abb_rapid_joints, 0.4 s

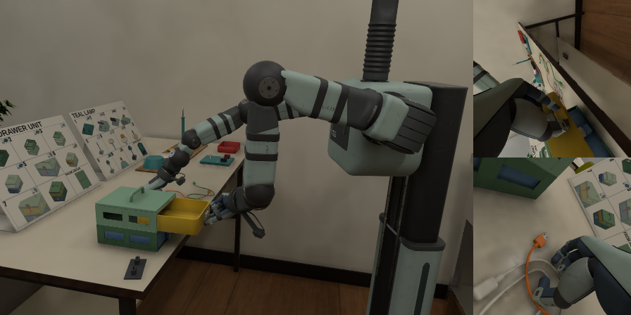R joints 79 28 71 53 29 5 -72, 669 -223 798, 0 0 -100, 98 18 0, 15, tips 14 20 90, 14 59 91, 5 36 63, -8 34 55. L joints 110 1 3 117 -55 35 -143, 469 26 882, 78 -13 -61, 18 98 1, 8, tips 13 -23 104, 13 -51 106, 6 -37 56, -9 -35 50. Torso joints 756. Base. Camera 459 954 1323, -6 -96 -27, -100 5 4
T_ROB_R: MoveAbsJ [78.9,27.7,70.9,52.6,29.3,5.5,-72.4], vmax, fine, tool0;
T_ROB_R: g_MoveTo 15.2;
T_ROB_R: Set_thumb [14.2,19.8,90.5];
T_ROB_R: Set_index [14.3,58.8,91.5];
T_ROB_R: Set_middle [4.7,36.2,62.6];
T_ROB_R: Set_ring [-8.4,33.8,55.2];
T_ROB_L: MoveAbsJ [110.2,1.3,3.0,117.3,-55.4,35.2,-142.5], vmax, fine, tool0;
T_ROB_L: g_MoveTo 8.3;
T_ROB_L: Set_thumb [12.8,-23.0,104.4];
T_ROB_L: Set_index [12.9,-50.9,105.6];
T_ROB_L: Set_middle [5.8,-37.0,55.9];
T_ROB_L: Set_ring [-8.6,-35.1,50.1];
Set_torso [756.3];
Set_base [0.0,0.0,0.0];

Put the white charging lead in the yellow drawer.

T_ROB_R: MoveAbsJ [78.6,27.3,70.8,51.9,29.1,5.3,-72.4], vmax, fine, tool0;
T_ROB_R: g_MoveTo 9.5;
T_ROB_R: Set_thumb [14.2,24.8,90.5];
T_ROB_R: Set_index [14.3,53.8,91.5];
T_ROB_R: Set_middle [4.7,36.3,62.8];
T_ROB_R: Set_ring [-8.4,33.8,55.3];
T_ROB_L: MoveAbsJ [110.2,1.3,3.0,117.4,-55.3,35.2,-142.4], vmax, fine, tool0;
T_ROB_L: g_MoveTo 0.0;
T_ROB_L: Set_thumb [12.9,-28.2,103.1];
T_ROB_L: Set_index [13.4,-45.8,104.2];
T_ROB_L: Set_middle [5.7,-36.9,55.7];
T_ROB_L: Set_ring [-8.6,-34.5,49.6];
Set_base [0.1,0.0,0.0];
